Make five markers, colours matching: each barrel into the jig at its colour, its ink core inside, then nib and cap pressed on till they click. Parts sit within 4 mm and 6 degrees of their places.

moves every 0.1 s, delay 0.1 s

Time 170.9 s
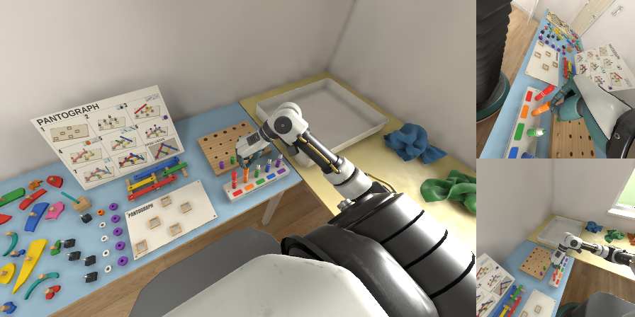C555 R510635339494600498403494476000t514541624i516554626m507544565r490541558l479541552e586606291 E471554

Rr500501501
Rl500500501
Rm500500501
Rr500500501
R499496500500501500500t501501500i500498499m500500502r500499502l501500502
R498492500500502500500t501493500i500506500m500501503r500499504l500500503
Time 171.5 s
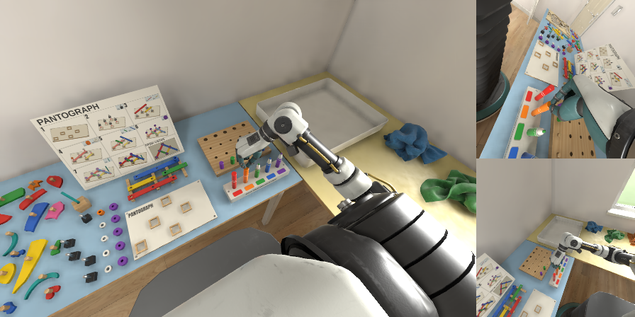C555 R510635339494600498403494476000t514540624i516554625m507544566r490542559l478541553e586606291 E471554

R495494505500504500500t501487500i499513500m500499507r500499505l500500503
R492500512500506499500t500487501i499514501r500499505l500500503
R488509521500510498500i499509500r500499503
R483517529501513498500m499500502r500500502
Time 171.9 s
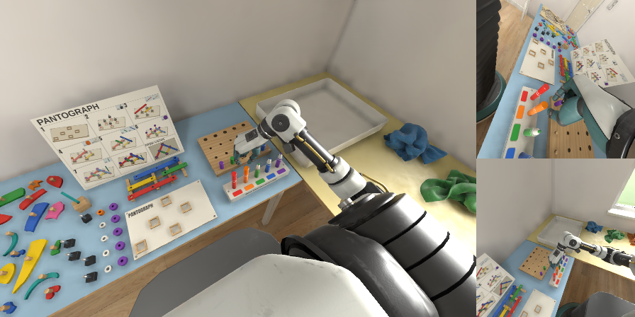C555 R508634343495600498401495484012t515528624i516566626m507543573r490540565l478541557e583608292 E471554

R481523533501516498500t500499500l500499501
R481526532501517497500
R483525529501516497500
R486522524501513498500l501500501
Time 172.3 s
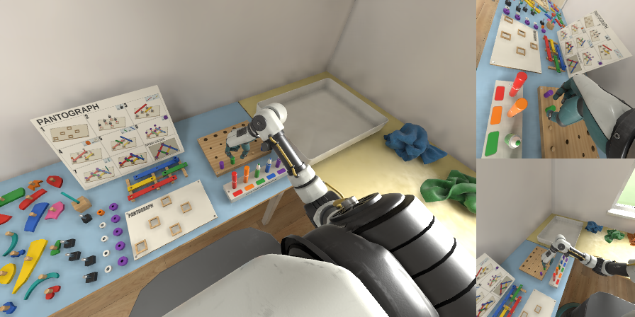C555 R501645357498600499400498507014t515526625i515568625m506543575r490540566l478540558e562620291 E471554

R490517517501509498500
R495512509501505499500l500499501
R498506504501503500500
R499503500
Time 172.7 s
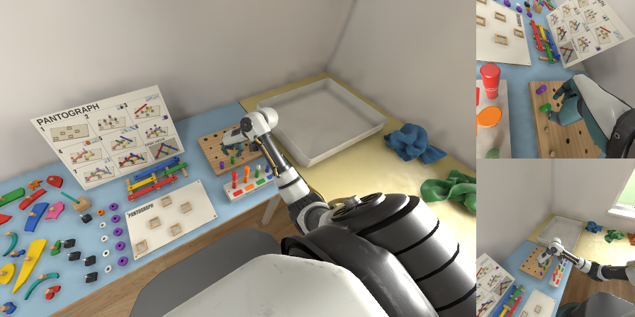C555 R497652364500600500402500519014t515526625i515568625m506543575r490540566l479539559e551622291 E471554

hold
R500499499l501500500
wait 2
R500502499
R500505499
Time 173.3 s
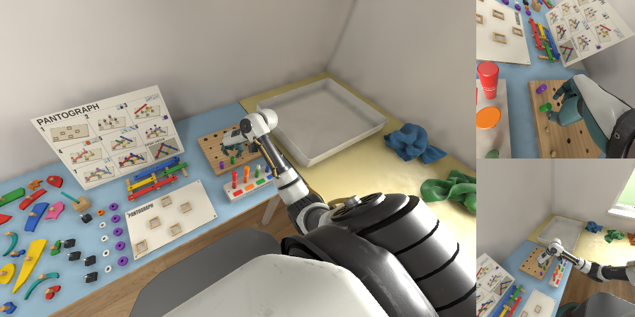C555 R497653364500600500402500520014t515526625i515568625m506543575r490540566l479539560e550623290 E471554

R499508499
R499510499t500506500i500496500
R499508499
R499504499i500496500
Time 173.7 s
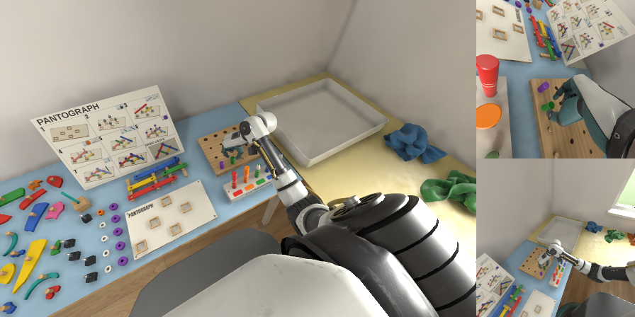C555 R497657364500600500402500520013t515527625i515567625m506543575r490540566l479539560e549623289 E471554

R500501499t500505500i500496500
Rt500505500i500496500
Rt500501500i500499500
R499497499t500504498i500496498m500500499r500500499
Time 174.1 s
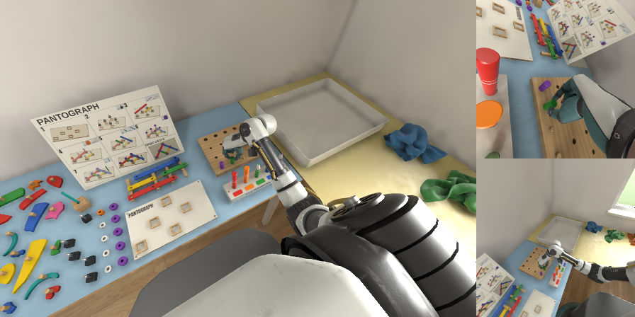C555 R497658364500600500402500520006t515533625i516563626m506543574r490540566l479539560e549623289 E471554

R499491499500499500500t501509497i501491497m500500497r500500497l500500498
R500483498500497500500t501512496i501489497l501500497
R505472495500492500500m500500497r500500497
R512463490500487499500m500500497r500500497l501501497
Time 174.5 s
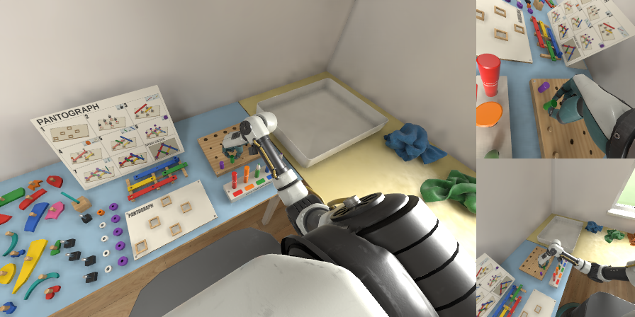C555 R497655364499600500402499518005t515533624i515562625m506544572r490540564l479539558e550623290 E471554

R521460484500484500500m500500497r500500497
R528462478500482500500m500500497r500500497l500500498
R533465474500482500500m500500497r500500497l500500498
R533469474500483500500
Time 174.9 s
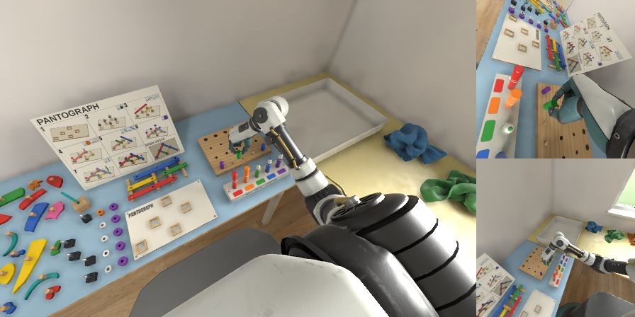C555 R506640357500600501400500495004t515534624i515562625m506544569r490540561l479540555e565616295 E471554

R530476476499485500500m500500497r500501497l500501498
R525482479499487500500
R517490485499491500500m500500497l500501498
R509497491499496500500
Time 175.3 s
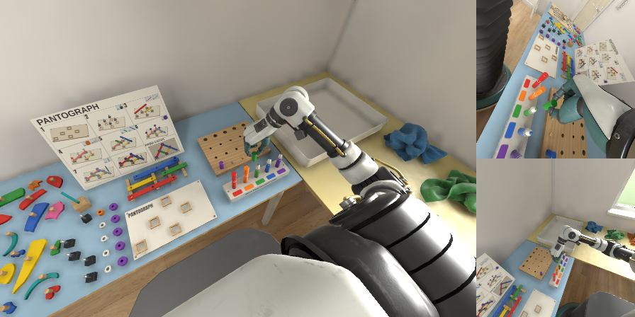C555 R518629348500600501404500473004t515534624i515562625m506544565r490541557l479540552e590597298 E471554

R503501495i502490497m500501498r499501499l500501499
R501501498499499500500
hold
Rr500502499
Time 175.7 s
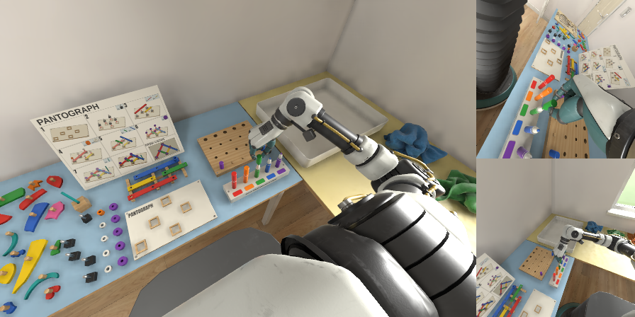C555 R521629345500600500405500469005t515534624i516562625m506545563r490542556l478541551e595592297 E471554

hold
hold
R500503500499500502500
R502508500499500504500
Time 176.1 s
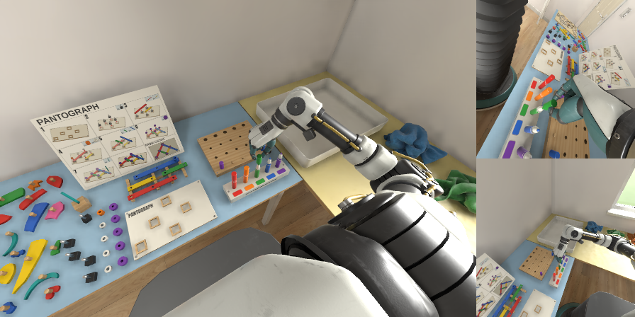C555 R521629345499600500405499468005t515534624i516562625m506545563r490543556l478542551e595592297 E471554

R502513500
R500517500
R499514499
R499509499t501508498i501492498
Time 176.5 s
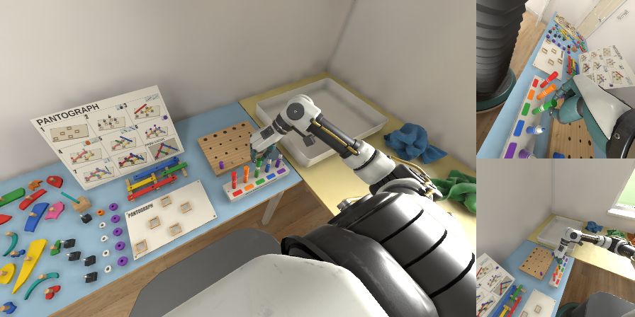C555 R522636345496600499405496469005t515534624i516562625m506545563r490543556l478542551e595594295 E471554

R499504499500500500500t500503499i500497499
R499502499t500499500i500501500
Rt500497500i500503500
R499498500t500497500i500503500
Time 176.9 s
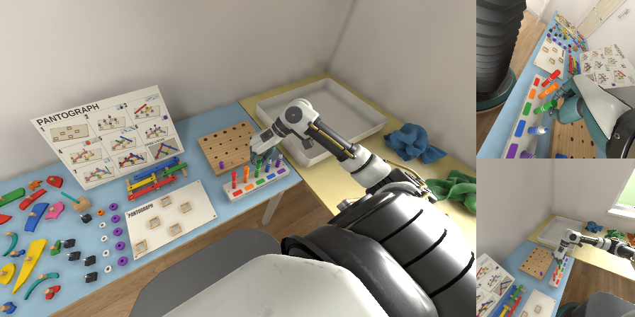C555 R522638345496600499405496469007t515532624i516563625m506545563r490543556l478542551e594596294 E471554

R499492500
R499486499t500505500i500496500m500499511r500497510l501497509
R498487499t500505500
R497490500t500505500i500495500
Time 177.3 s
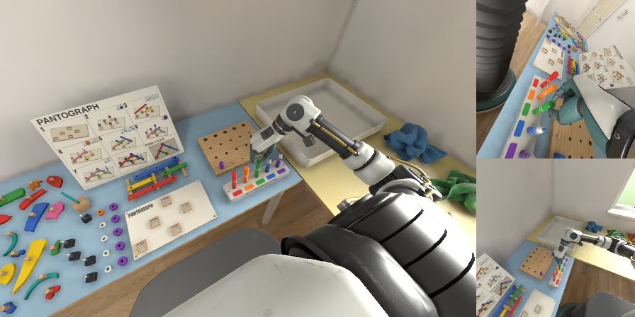C555 R522635345496600499405496468006t515533624i516564626m506544569r490541561l479539555e595594295 E471554

R497494500t500504500i500495500m500500503r500500503
Rt500504500i500495500
R499500499t500504500i500495500
R499501499t500504500i501495500
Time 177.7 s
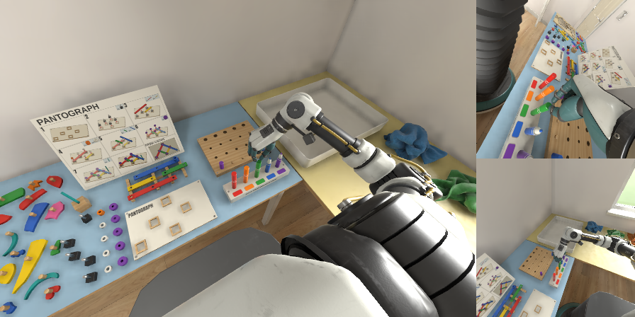C555 R521633345496600499405496469000t515538624i516557626m506544574r490540566l479538560e595593296 E471554

R499502500t500504500i501495500
R499503500t500501499i500497499
R499505499t501506498i501493498m500500499r500500499l500501499
R500508498t501511497i502489496m500500497r500500497l501500497
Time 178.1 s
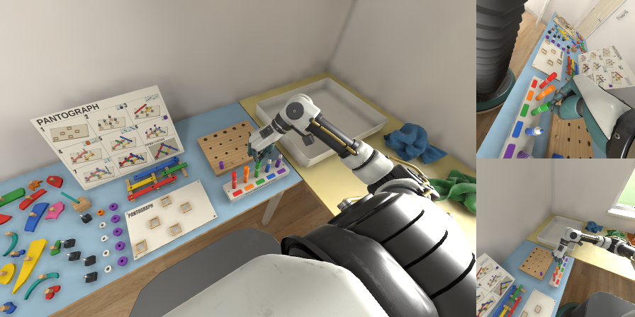C555 R521635346496600499405496469000t515541624i516553626m506543574r490540566l479539560e594595296 E471554

R501510498t501512496i502487495l501500497
R501512498m500500497r500500497l501500497
R500513499m500500497r500500497l501500497
R500511499m500500497r500500497
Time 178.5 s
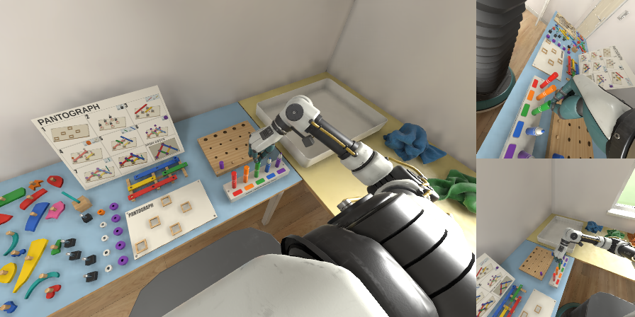C555 R521635346496600500405496468000t515544623i516556626m506544571r490540563l479539557e594595296 E471554

R500506500m500500497r500500497l500500498
R499501501
R498500501m500500497r500501497l500501498
R498500500m500500497
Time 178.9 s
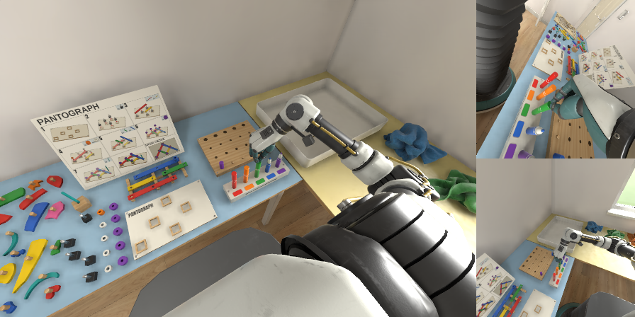C555 R522635345496600499405496469000t515545623i516554626m506544567r490540559l479539554e595595295 E471554

Rm500500497l500501498
Rm500501498r499501498l500501499
Rm500501498
Rr500501499l500501499
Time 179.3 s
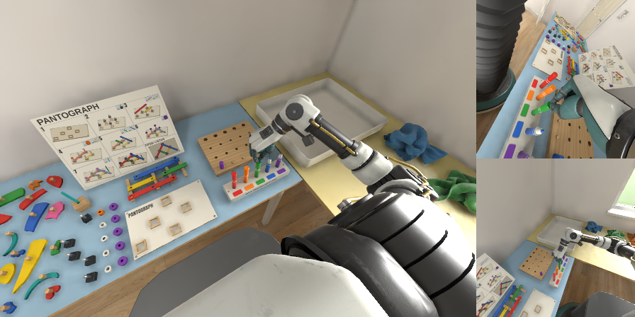C555 R521635345496600499405496469000t515545623i516554626m506544564r490541557l479540552e594595295 E471554

Rr500502499
Rt501508497r500501500
R499496500500501500500t501502499i501493497m500500502r500500502l500500501
R500492502500503500500t501490501i500505499m500500504r500499504l501499505
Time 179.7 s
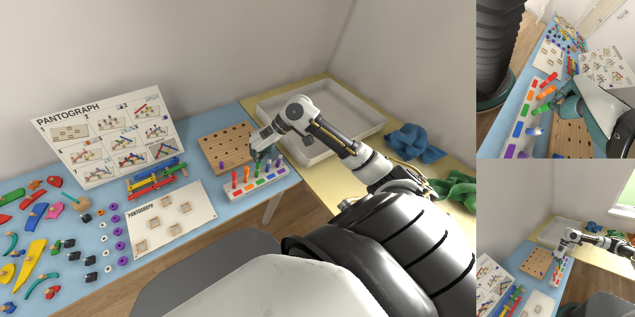C555 R521635345496600499405496469000t515544623i516554626m506545563r490543556l478541551e594595295 E471554

R502495511500506500500t500482501i499514500m500497508r500498508l501497506
R505503522500509499500i499514501m500499508l501498506
R508512535500513499500i499510501
R511518543500516498500m500501503r500500502l500500503
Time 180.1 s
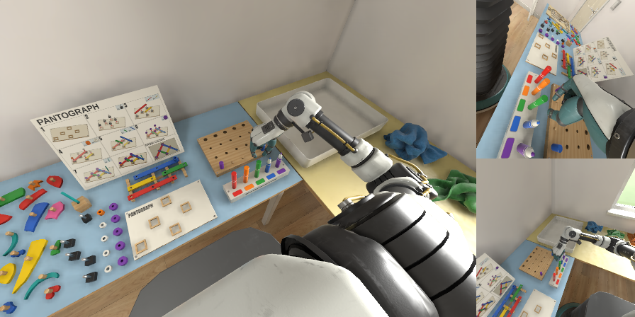C555 R523634351496600499403496477009t515529624i516565626m506543571r490541563l479539557e594594297 E471554

R512522547500518498500m500500502r500500502l500500501
R511524547501519498500
R510523542501517498500
R509521536501515498500
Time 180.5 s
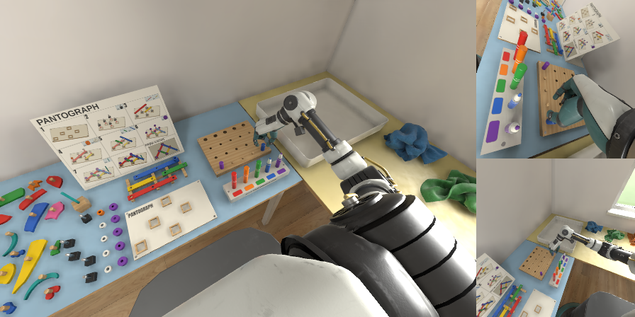C555 R528645372498600499400499506015t515526624i515568626m506543574r490541566l479539559e583603300 E471554

R506516524501511499500
R503511513502506499500
R502506505
R500503501501501500500
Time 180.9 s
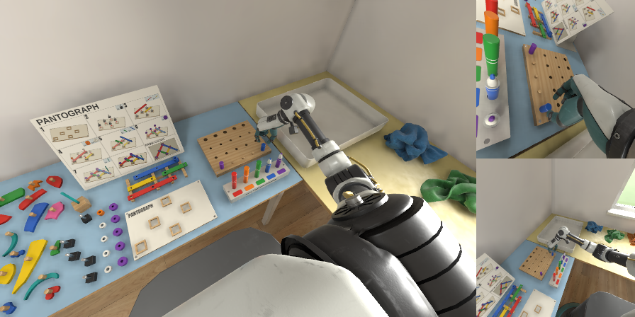C555 R531652382500600500402500519015t515525624i515568626m506543574r490541566l479539559e574606303 E471554

hold
hold
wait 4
R500497499
hold
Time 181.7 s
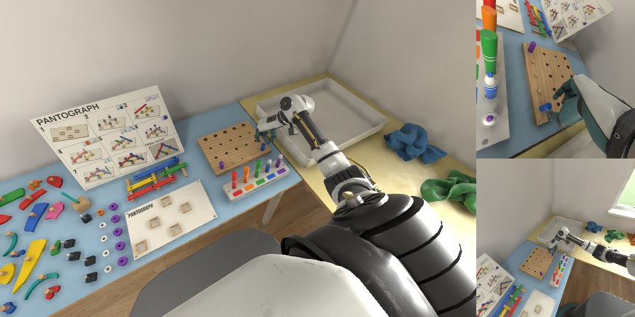C555 R531653382500600500402500520015t515525624i515568626m506543574r490541566l479539559e574606303 E471554

hold
hold
R500502498
R500505498
R499508499
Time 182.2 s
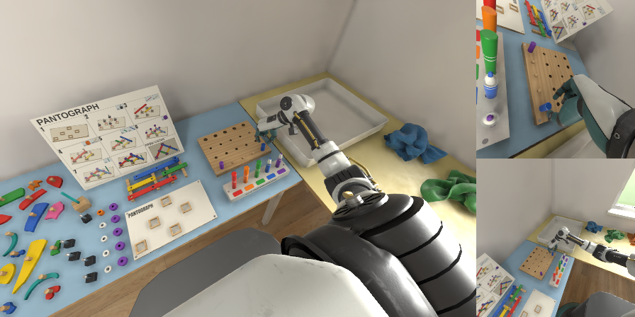C555 R531653382500600500402500520015t515525624i515568626m506543574r490541566l479539559e574606303 E471554

R499510499t500505500i500494500
R499508499
R499504499t500505500i500494500
Rt500504500i500493500
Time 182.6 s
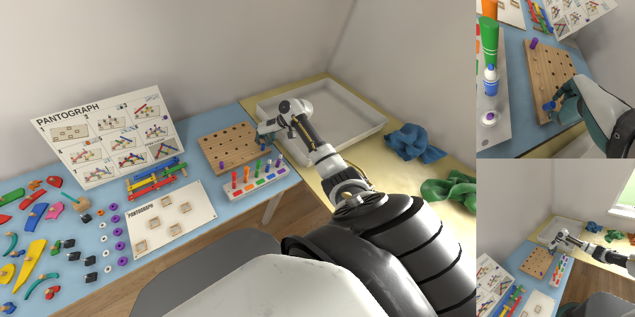C555 R531658382500600500402500520010t515529624i515564626m506543574r490541566l479539559e572608302 E471554

R500499499t500504500i501493500
Rt501501499i501495498
R500498499t501506498i501492497m500500498r500500498l500501499
R500491499500498499500t501511497i501489496m500500497r500500497l501500497
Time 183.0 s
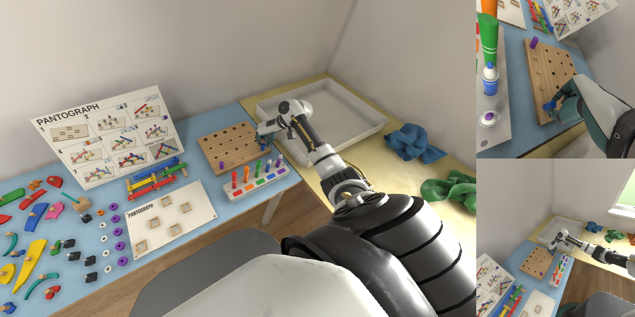C555 R531658382500600500402500520007t515530625i515560627m506543574r490541566l479539559e572608303 E471554

R500481497500496500500t501513496m500500497l501500497
R500470491500491500500t501513496i502489496m500500497r500500497l501501497
R500463483500485500500m500500497r500500497l501500497
R501462474500482500500t501511497m500500497r500500497l500500498
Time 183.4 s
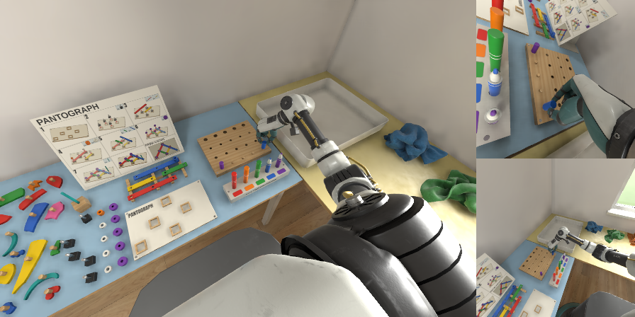C555 R532651381500600500401500512005t515531624i516559626m507544571r490540563l479539556e575605303 E471554

R501464466500482500500m500500497r500500497l500500498
R502468461500481500500
R502471459499481500500m500500497r500501497l500501498
R502476460499482500500
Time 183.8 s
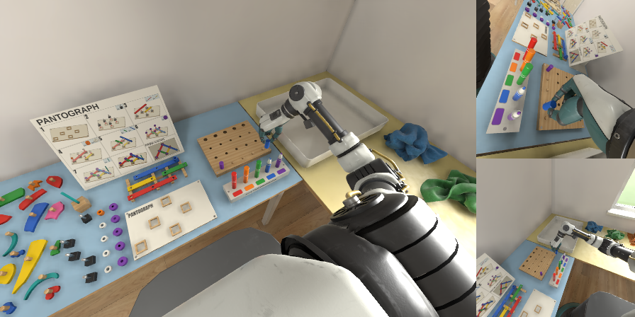C555 R532636368500600501401500485006t515531624i516559625m507544567r490540559l479539553e587597302 E471554

R501480464499484500500m500500497
R500488473499489500500r499501499l500501499
R499496483499494501500
R499501492m500501498r499501499l500501499
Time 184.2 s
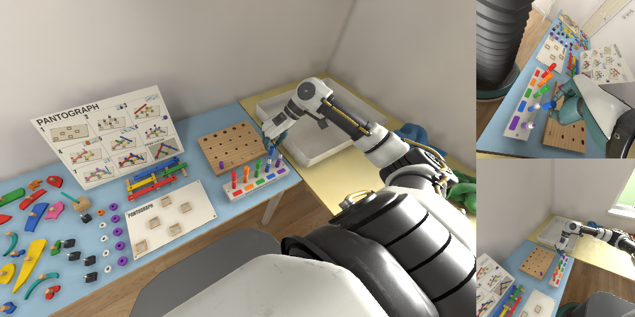C555 R533628353501600501407501463006t515531624i516559625m507544564r490541557l479541552e599584300 E471554

hold
R500500500
hold
hold
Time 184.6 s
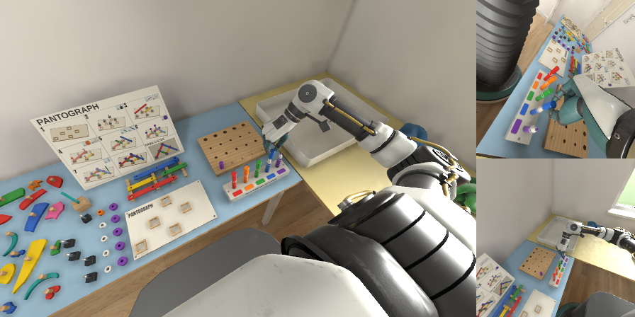C555 R533629351500600500408500461006t515531624i516559625m507545562r490542556l478541551e600582299 E471554

hold
hold
hold
R498499500
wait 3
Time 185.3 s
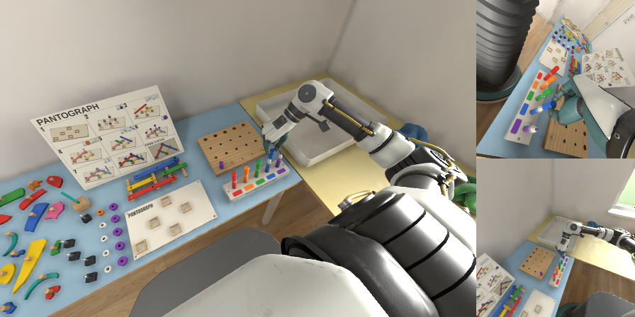C555 R533629351500600500408500461006t515531624i516559625m507545562r490542556l478542551e600583299 E471554

R499502499501500498500
R498506499502500497500
R498512499
R499516499
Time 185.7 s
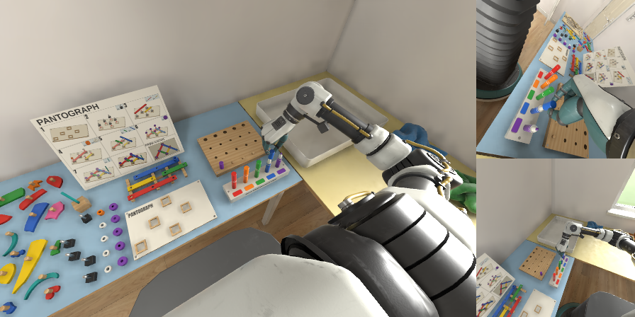C555 R532631351502600502408502461006t515531624i516559625m507545562r490542556l478542551e599585299 E471554

R499514499
R499509499t501509498i501492498
R499505499t500503499i500497499
Rt500499500i500501500
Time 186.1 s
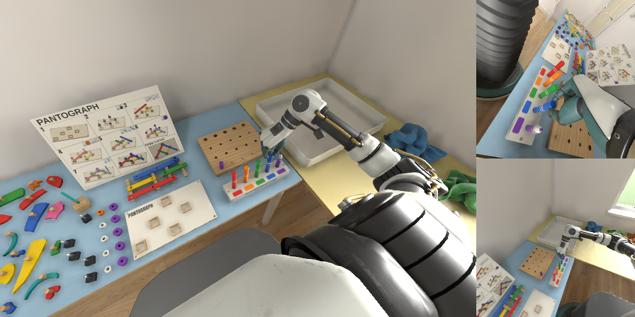C555 R532637351502600502408502461006t515531624i516559626m507545562r490542556l478542551e596591297 E471554

Rt500497500i500503500
Rt500497500i500503500
R499493499
R499488499t500505500i500494500m499499512r501498510l501498509
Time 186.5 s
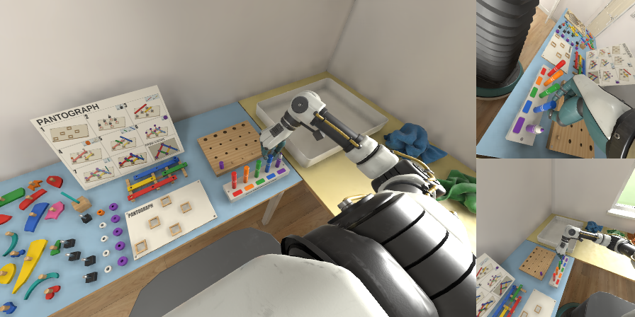C555 R532638351502600502408503461010t515528624i516562626m507545562r490542556l478542551e596592297 E471554

R500487500i500494500
R499490501i501493499
R499494501t500504500i501493499m500500503
Rt500503500i501495500
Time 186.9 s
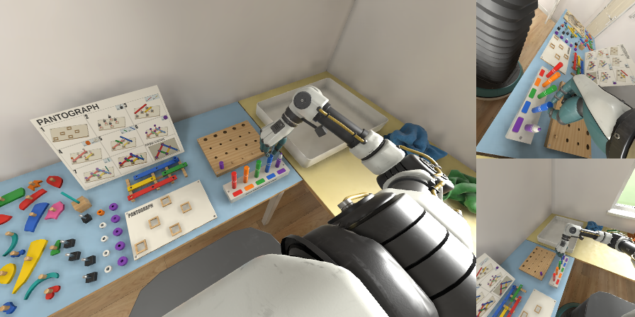C555 R532634352502600502408503461003t515532624i516557626m506544574r491540566l479539559e597588298 E471554

Rt500504500i500496500
R499500499t500504500
R499502499t500504500
R499504499t500504500i500499500
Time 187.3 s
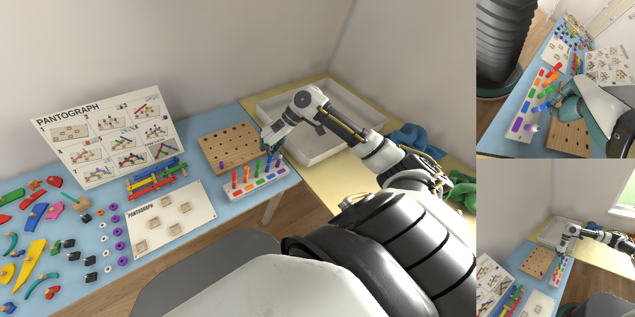C555 R532634352502600502408503461000t515537624i517551625m506543574r491540566l479539560e597588298 E471554

R500506499t500504500
R500508498t500505500
R501510498t500505499i500496499m500500499r500500499l500500499
R502512498t501509497i502492497m500500497r500500497l500500498
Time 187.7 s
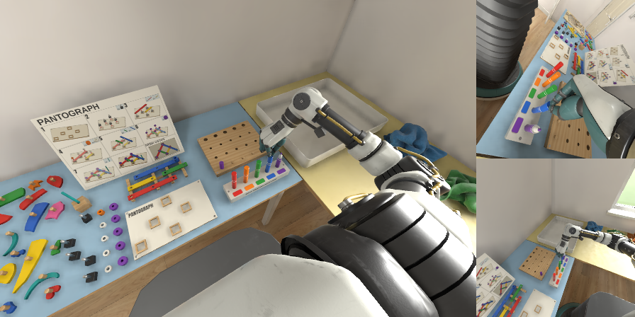C555 R532635352502600502408502461000t515539625i517551625m506543574r491540566l479539560e597590298 E471554

R502512500500500499500t501511496i501492497l500500497
R502511501t501516495i502489496m500500497r500500497
R501506502m500500497r499500497l501500498
R500501502m500500497l501501498
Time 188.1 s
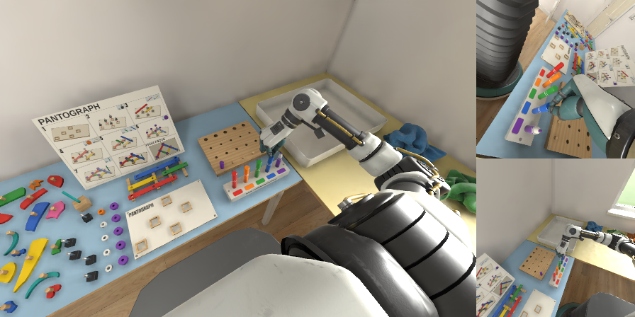C555 R533635352502600503408503461000t515537625i517547624m506543571r491540563l479540557e597590299 E471554

R500500501m500500497r500500497l501501498
R499500500m500500497l500500498
Rt502516495i502488495m500500497r500501497l500500498
Rm500500497l500500498
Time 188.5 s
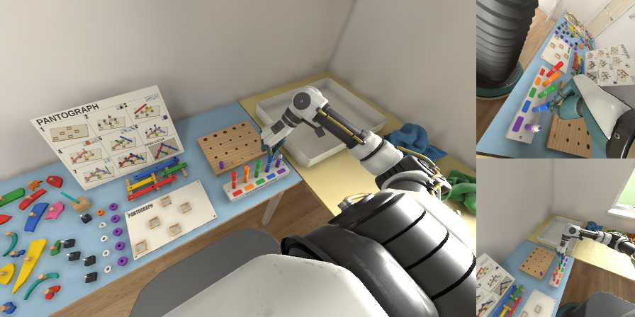C555 R533635352502600502408503461000t514539625i518548625m506544567r490540560l479540555e597589298 E471554

Rt500503499i497502500m500501498l500501498
Rm500500502r500501502l500500501
Rt502505499i495499500m500500505r500500504l500499504
Rt504515495i501489496m500500502r500500501l500500501
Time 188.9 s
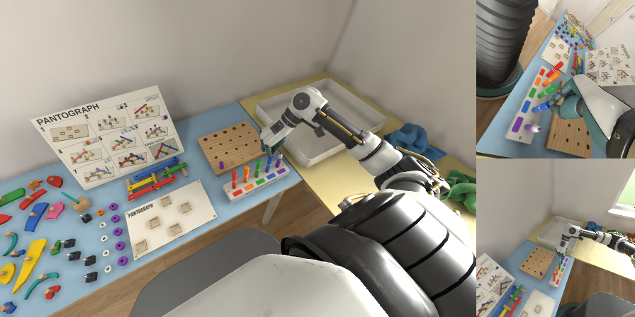C555 R532635352502600502408503461000t512540625i519550625m506544565r490541558l479541553e597589298 E471554

Rm500501498r500501498l500501498
Rt503503499i499500500m500500498r500501498l500501498
Rt503501500i497502501m500500502r500500502l501499502
Rm500499505r500499505l501499504
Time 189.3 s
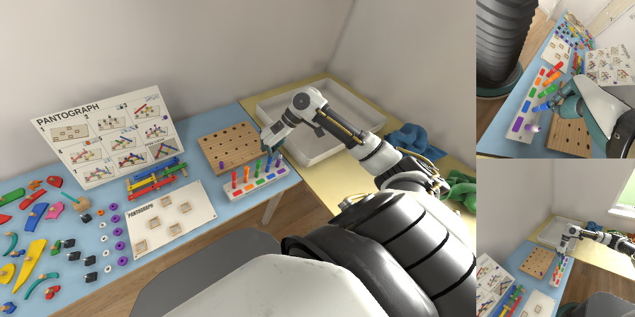C555 R533635352502600502408503461000t512541624i519548625m506544566r490542559l478541553e597589298 E471554

R499499499i499501500m500500505r500500502l500500502
R499494499500501500500t503497500i499507501m500500504r500500502l500500502
R495490500500503500500t504490500i499515502m500500503r500500502l500500502
R485491501500506500500t503486499i498518500m500500503
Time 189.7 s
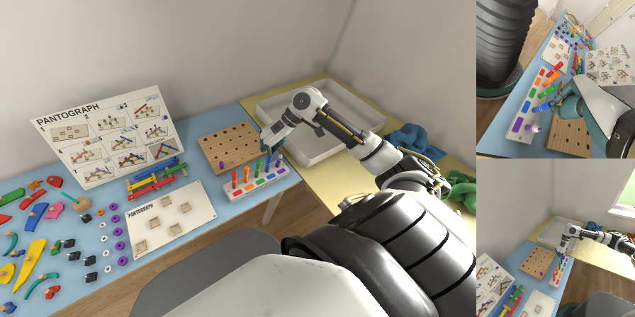C555 R532634352502600502408503462000t512539625i517550625m506544572r490542562l478540556e597588298 E471554

R472497503500509501500t501489499r500500502l500500502
R459505504500513501500
R451512505500516500500r500499501l500499501
R450516506500517500500
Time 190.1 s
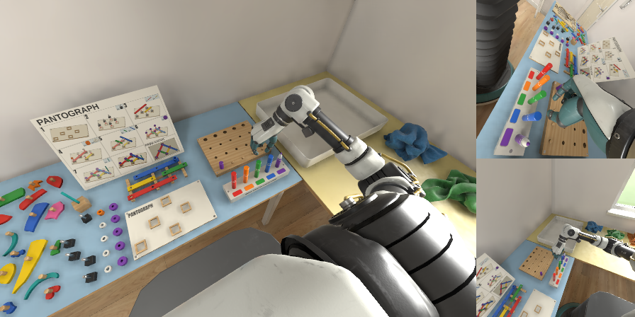C555 R521634353501600501403502475014t515526624i515566625m506544575r490541565l478540559e587600298 E471554

R451518506500517501500r500499501
R452520505500516501500
R455521504500516500500
R460522503500515500500
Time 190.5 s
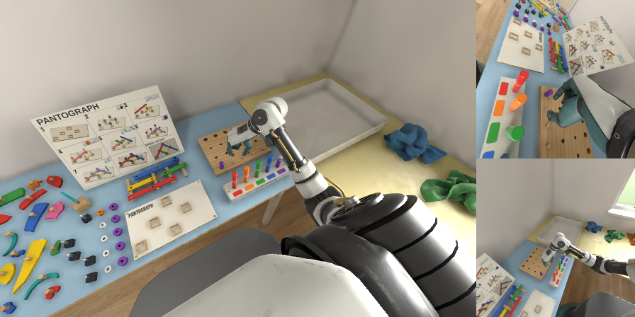C555 R501642356500600500400500499015t515525624i515568625m506544575r490540566l478539559e558620293 E471554

R467520503501512500500
R479517502501508500500
R489512501501505500500
R497507500
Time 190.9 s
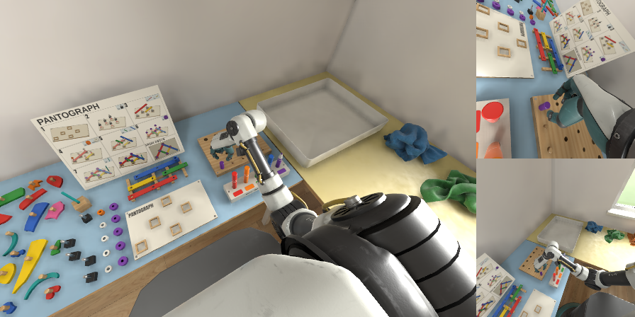C555 R487651358500600499402500518016t515525624i515568625m506544575r490540566l478539559e538625286 E471554

R499503499
hold
hold
R500502498
